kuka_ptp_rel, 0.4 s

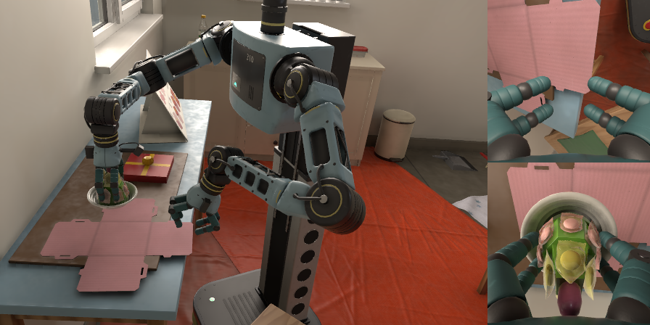R joints 63 15 -74 81 63 -94 -11, 483 -24 902, -1 -1 -100, 30 96 -1, 66, tips 19 -40 131, 19 42 131, -19 41 131, -19 -40 131. L joints 18 59 -66 140 17 -74 57, 325 142 849, 39 -15 -91, -85 31 -42, 37, tips 19 27 112, 19 -26 111, -19 -26 111, -19 26 111. Torso joints 744. Base. Camera 578 952 1510, -39 -79 -48, -91 41 7

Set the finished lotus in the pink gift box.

R: PTP_REL {A1 -1.69, A2 -12.37, A3 -3.88, A4 -15.27, A5 -3.04, A6 6.50, A7 -1.00}
R: GRIP(51.1)
L: PTP_REL {A1 -2.41, A2 -0.20, A3 -1.48, A4 -1.57, A5 -5.29, A6 2.47, A7 1.69}
L: GRIP(39.7)
